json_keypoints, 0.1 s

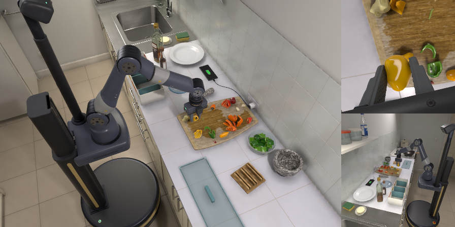R 521 -141 130, 1 0 -100, 99 10 0, 34. Base. Camera 118 -925 1226, 21 60 -77, 93 -37 -4
{"arm": {"points": [520.0, -141.2, 249.9, 493.5, -144.2, 129.8, 547.6, -138.7, 130.0]}, "base": [0.0, 0.0, 0.000]}

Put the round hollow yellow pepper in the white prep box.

{"arm": {"points": [512.6, -120.7, 251.3, 488.1, -123.5, 131.1, 538.9, -118.3, 131.4]}}
